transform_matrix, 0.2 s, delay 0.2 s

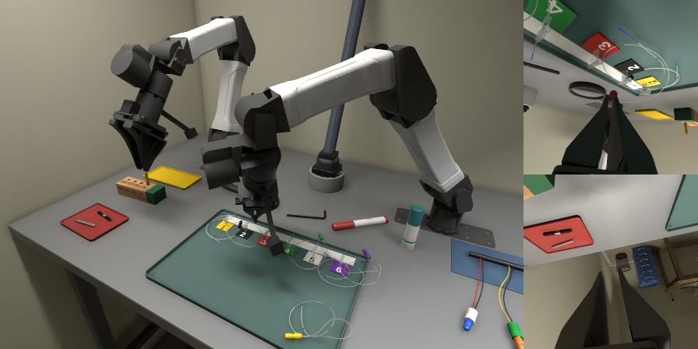R 361 -308 140, 62 -1 -78, 3 100 1, 19. L 309 -54 62, -50 -41 -76, 60 -80 3, 7. Camera 751 217 422, -77 -44 -46, -49 87 -1
right matrix: -0.782 0.028 0.622 0.361 0.026 1.000 -0.012 -0.308 -0.622 0.007 -0.783 0.140; gripper: 0.019
left matrix: 0.623 0.602 -0.500 0.309 0.443 -0.798 -0.409 -0.054 -0.645 0.033 -0.763 0.062; gripper: 0.007

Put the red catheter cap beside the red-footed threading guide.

right matrix: -0.783 0.030 0.621 0.361 0.028 1.000 -0.013 -0.308 -0.622 0.007 -0.783 0.140
left matrix: 0.591 0.597 -0.542 0.307 0.473 -0.801 -0.367 -0.054 -0.654 -0.039 -0.756 0.020; gripper: 0.003
